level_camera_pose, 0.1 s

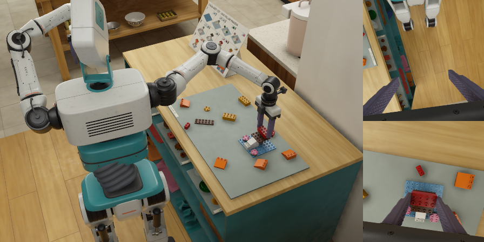R 343 1278 1354, 0 100 0, 44 0 -90, 62. L -441 994 1559, 0 100 0, -95 0 -32, 128. Base. Camera 2165, -2 67 75, 100 3 0
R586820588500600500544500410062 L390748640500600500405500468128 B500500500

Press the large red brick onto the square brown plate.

R586822588500600500544500410053
